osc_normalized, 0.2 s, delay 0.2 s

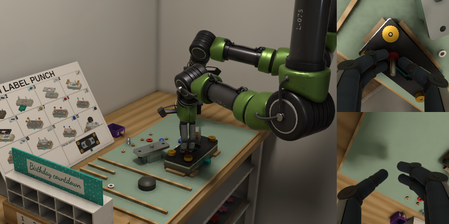R 524 -231 111, 0 1 -100, -65 76 0, 15, tips 0 -17 145, 12 15 146, -12 16 146. L 415 35 79, 0 0 -100, 64 -77 0, 16, tips 0 17 146, 12 -16 147, -12 -16 147. Base. Camera -110 1019 630, 48 -80 -37, -85 -52 2

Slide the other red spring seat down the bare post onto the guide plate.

[0.000, 0.000, 0.000, 0.000, 0.000, 0.000, 0.75, 0.000, 0.000, 0.000, 0.000, 0.000, 0.000, 0.000, 0.000, 0.000, 0.189, -0.089, 0.076, 0.000, 0.000, 0.000, 0.65, 0.000, 0.000, 0.000, 0.000, 0.000, 0.000, 0.000, 0.000, 0.000, 0.000, 0.000, 0.000]
